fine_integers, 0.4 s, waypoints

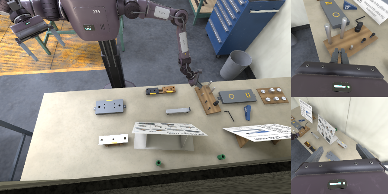R 451 -125 1477, 57 49 -65, 69 -72 7, 110. L 339 743 917, 36 69 -63, 89 -46 0, 9. Base. Camera 938 216 1922, -47 6 -88, 9 100 2
45058,-12539,147728,-24412,-10243,-11508,11000,33877,74344,91741,-21324,-12932,-10122,884,0,0,0

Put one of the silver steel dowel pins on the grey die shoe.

45066,-12577,147719,-24400,-10238,-11522,11000,35981,60471,94831,-24639,-10030,-9088,0,-6,-3,-1
